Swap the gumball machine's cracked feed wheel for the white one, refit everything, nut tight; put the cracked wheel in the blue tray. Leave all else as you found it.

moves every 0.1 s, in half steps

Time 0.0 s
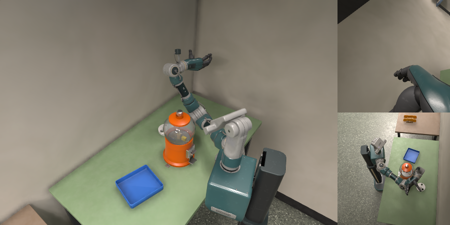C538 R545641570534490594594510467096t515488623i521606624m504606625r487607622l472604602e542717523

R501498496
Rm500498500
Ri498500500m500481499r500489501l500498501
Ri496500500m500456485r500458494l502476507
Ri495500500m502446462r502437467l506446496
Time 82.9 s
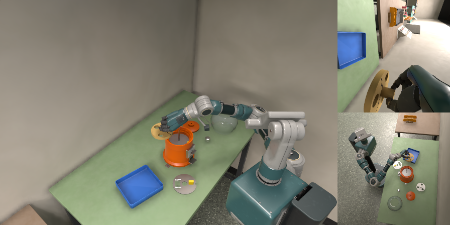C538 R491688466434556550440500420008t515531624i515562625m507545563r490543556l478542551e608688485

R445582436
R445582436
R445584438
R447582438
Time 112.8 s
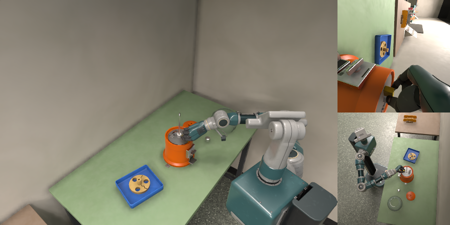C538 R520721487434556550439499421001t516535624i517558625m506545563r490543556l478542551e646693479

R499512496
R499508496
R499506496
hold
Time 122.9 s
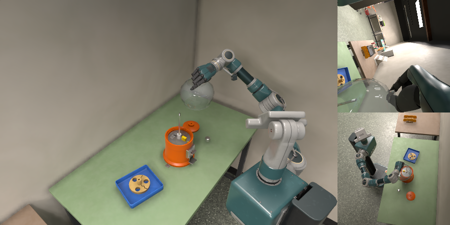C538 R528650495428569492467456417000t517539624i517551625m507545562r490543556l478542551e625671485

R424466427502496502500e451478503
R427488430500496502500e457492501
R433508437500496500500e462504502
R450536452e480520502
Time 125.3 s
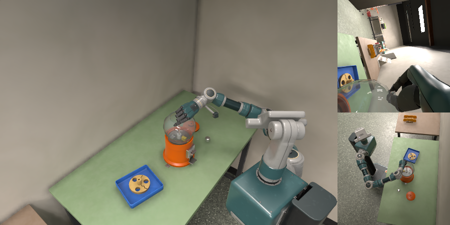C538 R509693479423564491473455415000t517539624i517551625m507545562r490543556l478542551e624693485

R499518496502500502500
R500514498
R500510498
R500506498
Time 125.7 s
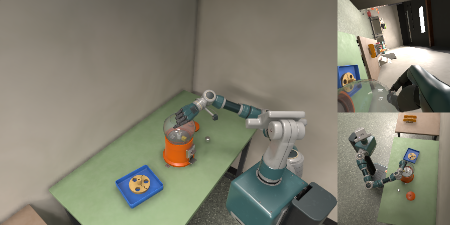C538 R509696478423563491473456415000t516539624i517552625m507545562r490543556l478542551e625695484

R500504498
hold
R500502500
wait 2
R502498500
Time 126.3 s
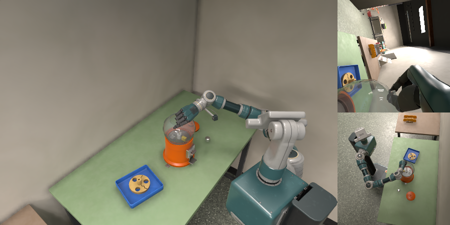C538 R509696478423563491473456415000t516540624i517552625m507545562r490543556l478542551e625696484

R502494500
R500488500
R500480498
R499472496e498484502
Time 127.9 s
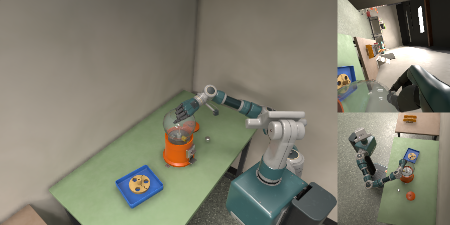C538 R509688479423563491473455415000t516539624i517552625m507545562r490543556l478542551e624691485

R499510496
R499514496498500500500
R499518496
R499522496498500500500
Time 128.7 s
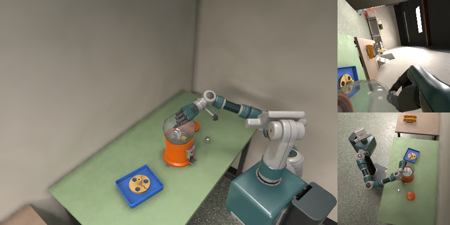C538 R509696478423562489473452416000t516539624i517552625m507545562r490543556l478542551e625696484

R500510498
hold
R501504496
R499504496
hold
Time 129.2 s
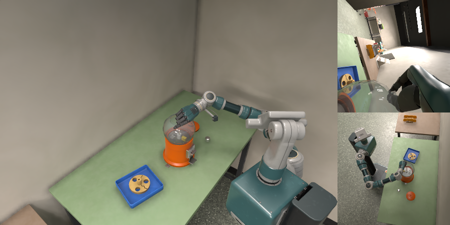C538 R509697479422562489473452416000t516539624i517552625m507545562r490543556l478542551e625697484

hold
R499498496
hold
hold
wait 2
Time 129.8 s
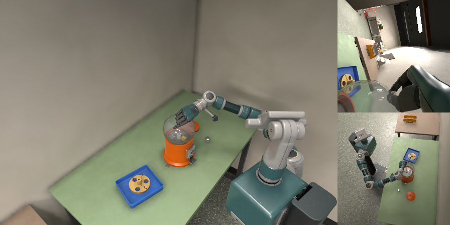C538 R509696478423562489473452416000t516539624i517552625m507545562r490543556l478542551e625697484

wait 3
R499498496500500500500t496516493i503484493
Rt499505498i501495498
Rt500499500i500501500
Rt500499500i500502500
Rt500499500i500502500
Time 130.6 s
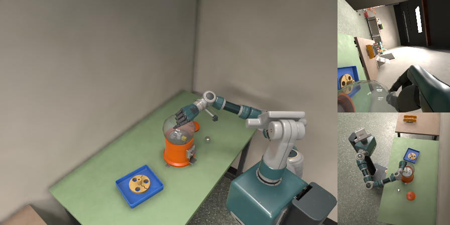C538 R509696479423562489473452416000t517537624i516553625m507545562r490543556l478542551e625697484

R499500496t499499500i500503500
Rt499495500i499508500m500500502r500499502l500499501
Rt498487499i498513500m500499505
Rt499487500i499513500m500499508r500498506l501498505
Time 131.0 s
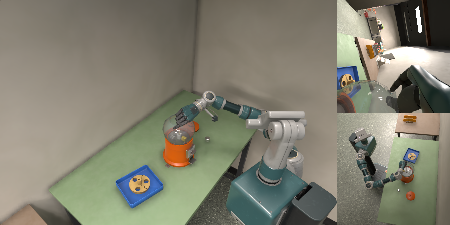C538 R509696478423562489473452416007t516531624i516561625m507545565r490542558l478541552e625697484

Rt499492500m500499504r500499504l501499504
Rm500500502
Rt500499500m500500502r500500502l500500502
R502498498
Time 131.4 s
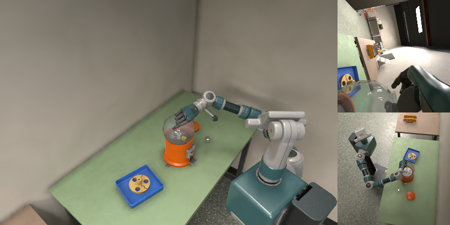C538 R509696478423562489473452416019t515523624i515570625m507544570r490541563l478539557e625697484

R502496498m499500502r500500502l500500502
R504488499m499500502r500500502
R508476498m500500502r500500502l500500502
R514462499t500501500m500500502r500500502
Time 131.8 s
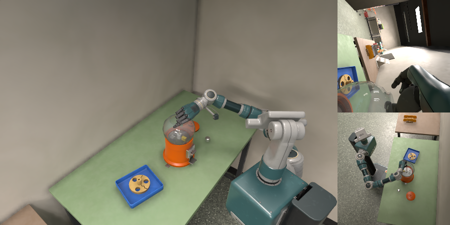C538 R510693479423562489473452416019t515523624i515570625m506543573r490541565l478539559e625696484

R524454499502502502500m500500502l501500501
R535454502504504501500t500497500i499504500
R553460507508510500500t500495500i499506500e552472495
R570470511512514497500t500497500i500503500e579474485
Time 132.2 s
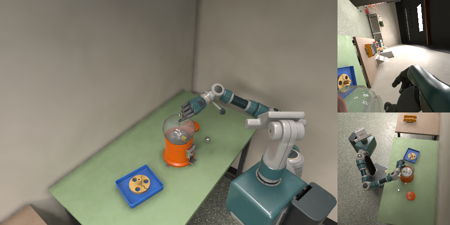C538 R518685481422562495469456416024t515520624i515574625m506543574r490541566l479539559e632692484

R587482516516520499500t500493500i500506500e595476475
R595496522518522498500t500497500i500502500e601480465
R589514532518522496500t500493500i500507500
R575526543518522496500
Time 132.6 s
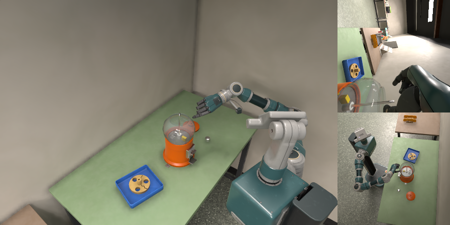C538 R535684486423563513458465416031t515515624i515578625m506543574r490541566l479539559e652687477

R559546555518520496500
R547558565518520496500
R538566571515518495500
R531570575513518495500
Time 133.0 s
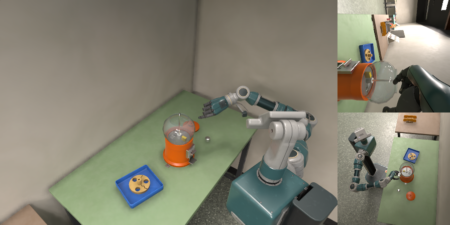C538 R547697502429563532444477420036t515512624i515582625m506543574r490541566l479539559e662688471

R523572575513518495500e512504491
R514576575513516495500
R502576573513516495500
R492580574513514493500
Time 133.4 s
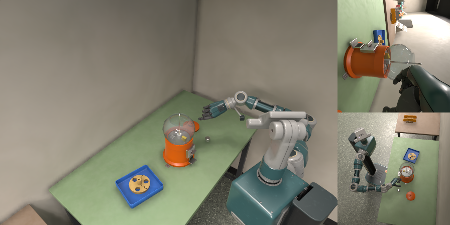C538 R550713519435561545435486426036t515512624i515582625m506543574r490541566l479539559e662691471

R483580571513514493500
R481580572511514495500
R479580570511514495500
R479578570511514494500e451530519
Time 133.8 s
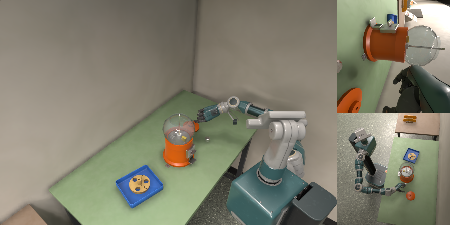C538 R546730534443560556427494431036t515512624i515582625m506543574r490541566l479539559e654698475

R481572562509512494500e452526517
R483558553509510496500
R489542535507508496500
R493524522
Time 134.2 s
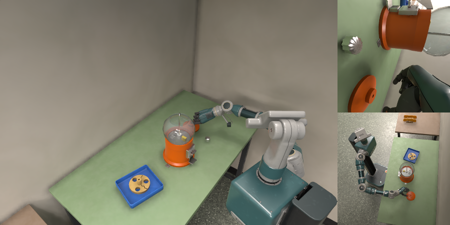C538 R544741545448559562423500436036t515512624i515582625m506543574r490541566l479539559e645702477

R498510509
hold
hold
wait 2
R496504499
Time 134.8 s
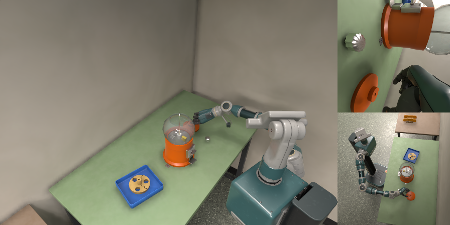C538 R543742546448559562423500436036t515512624i515582625m506543574r490541566l479539559e644703477

R495512503
R490524508
R488530513
R483538514
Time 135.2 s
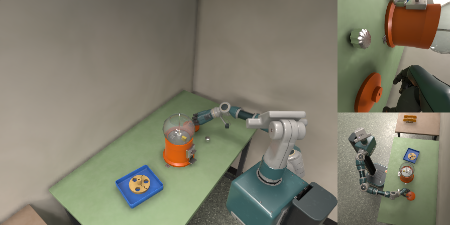C538 R542747548448559562423500436036t515512624i515582625m506543574r490541566l479539559e641706478

R483542516
R485540514
R488530513502502500500
R493518508
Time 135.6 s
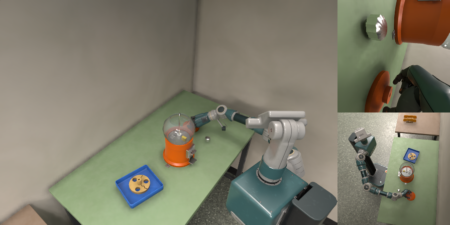C538 R539755551449559562423500436036t515512624i515582625m506543574r490541566l479539559e634711478

R497510503
R498502498
R500500498500500500500
R499498496
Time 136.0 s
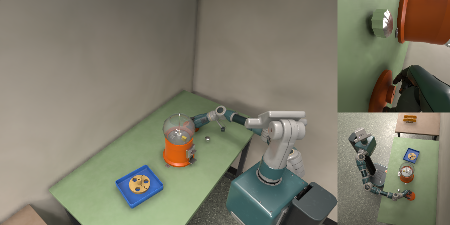C538 R538756552449559563423500437036t515512624i515582625m506543574r490541566l479539559e632712478

Rt501504500i500497500
Rt501510500i500492500
Rt500513500i500488500
Rt500511500i500488500
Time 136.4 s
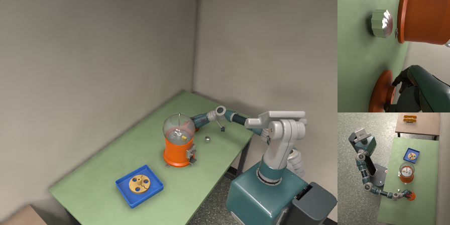C538 R538756552449559563423500437022t515522624i515573626m506543574r490541566l479539559e632712478

Rt500501500i500498500
Rt501505498i501494498m500500498r500500498l500500499
Rt501511497i502488497m500500497r500500497l500500497
Rt501513497i502487497m500500497r500500497
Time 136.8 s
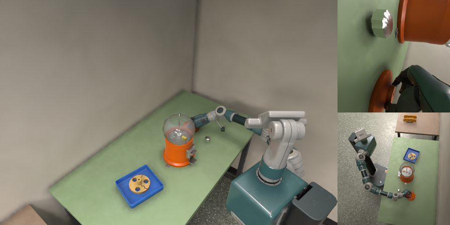C538 R538756552449559563423500437020t516522624i516572625m506543572r490541564l479540557e632712478

Rt500515497i501485497m500500497r500500497l501500497
Rm500500497r500500497
Rm500500497r500500497l501501498
Rt501515497m500500497r500500497l500500498
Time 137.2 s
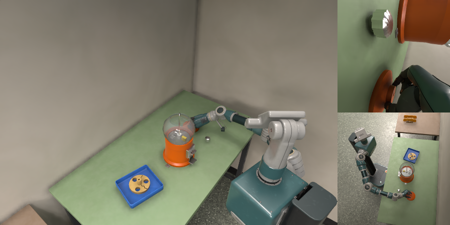C538 R538756552449559563423500437020t515522624i515571625m506544568r490541560l479540555e632712478

hold
Rm500500497r500501497l500500498
hold
Rm500500497l500501498
R502496498
Rm500501498r499501499l500501499e498494502
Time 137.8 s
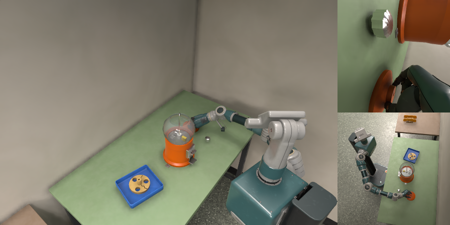C538 R538756552449559563423500437020t515523624i515571625m506544564r490541557l478541551e632712478

hold
hold
hold
R499490496
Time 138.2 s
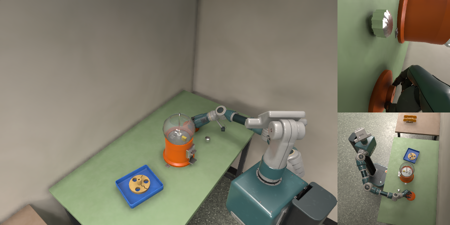C538 R538756552449559563423500437020t515523624i515571625m506545562r490542556l478541551e633711479

R499480496
R499464494
R498448492500496500500
R497428486500492500500
